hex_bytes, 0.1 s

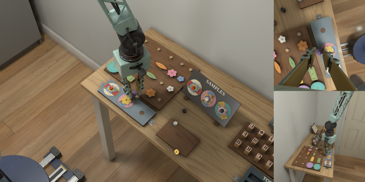R -25 1123 805, 2 100 1, -92 2 -40, 28. Base. Camera 1185, -1 81 58, 100 1 0

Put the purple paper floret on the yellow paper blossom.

818885826808802850DC4800800800
